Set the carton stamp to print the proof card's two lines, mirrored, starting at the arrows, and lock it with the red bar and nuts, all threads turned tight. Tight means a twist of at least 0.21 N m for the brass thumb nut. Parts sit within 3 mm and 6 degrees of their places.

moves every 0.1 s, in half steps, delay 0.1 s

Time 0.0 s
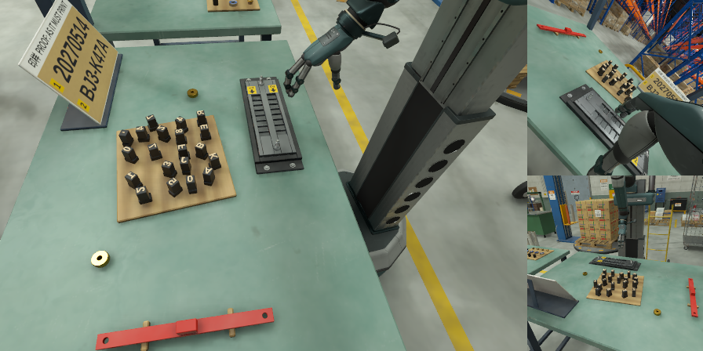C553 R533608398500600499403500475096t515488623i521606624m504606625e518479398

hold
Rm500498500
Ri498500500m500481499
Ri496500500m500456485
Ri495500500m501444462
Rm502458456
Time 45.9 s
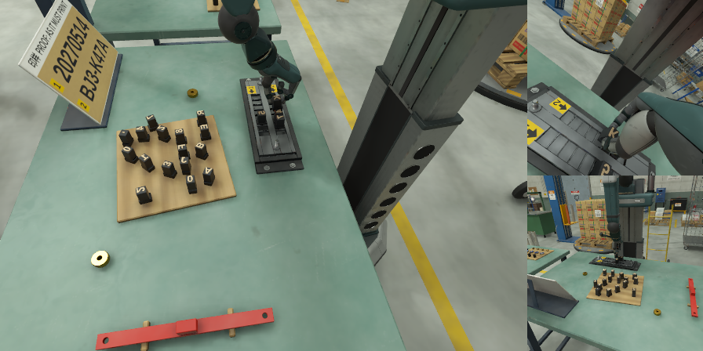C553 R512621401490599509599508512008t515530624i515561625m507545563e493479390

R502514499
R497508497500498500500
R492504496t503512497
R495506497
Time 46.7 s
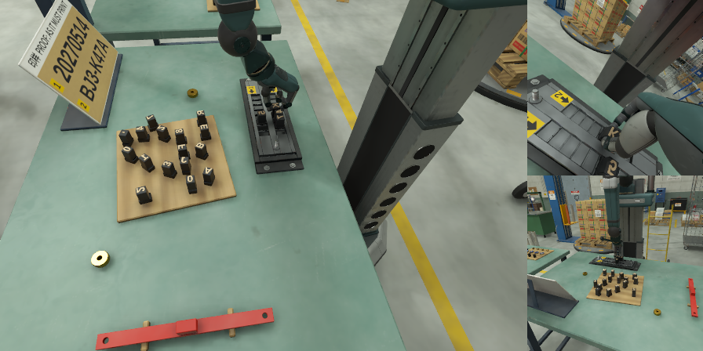C553 R512626400491599509599508513007t516531624i516562625m507545563e492484389

R504504505500502500500
R504502505
hold
R503502501
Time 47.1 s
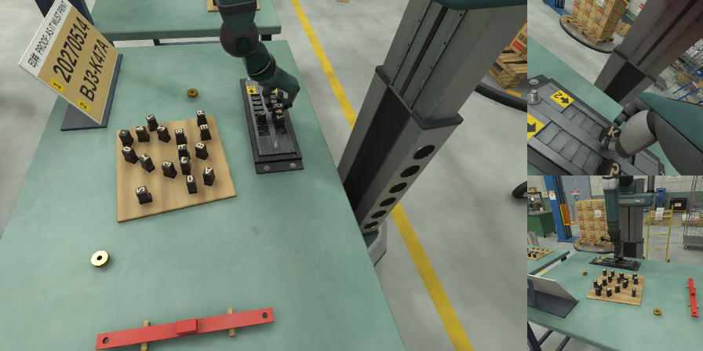C553 R513627401490599509599508512007t517531624i516561625m507545563e492485390

Rt501511497
hold
hold
Rt501505498i501494498
R500498500t501500500i500500501
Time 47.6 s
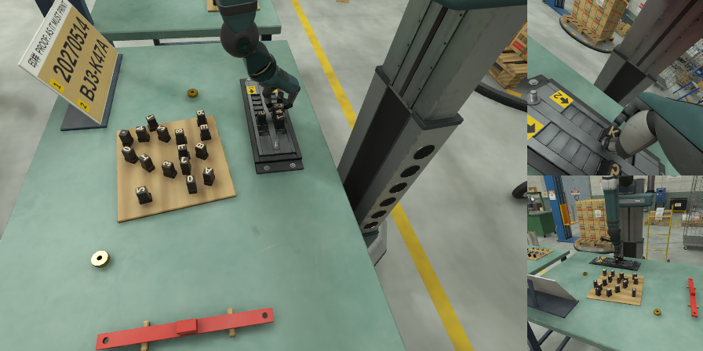C553 R513628401490599509599508512007t516531624i516561625m507545563e492485390

Rt500498500i500502500
Rt500496500i500504500
Ri500504499
hold
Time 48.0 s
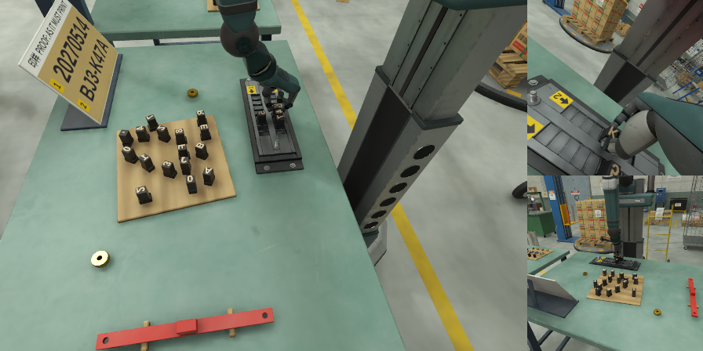C553 R513627401491599509599508512011t516528624i516563625m507545563e492485390

Ri500503500m500499505
Rt499499500m500500506
R500496500m499500506
R500474500m499500506
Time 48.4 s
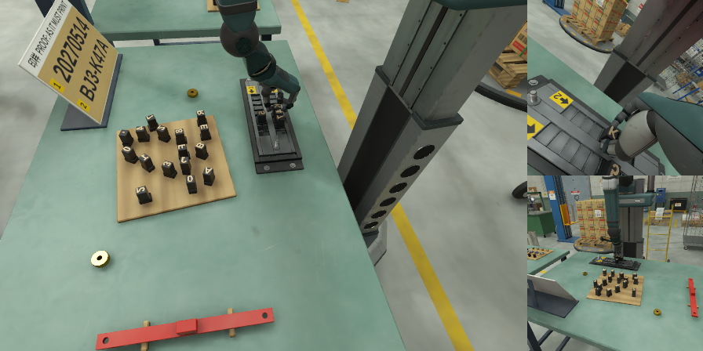C553 R513627401491599509599508512014t516526624i515567625m507544566e492485390

R497450499501500502500t499495500i499505500m500500502
R482432485502504508500m500500502
R462430466507506515500i500504500m500500502
R438454447507512523500m500499503
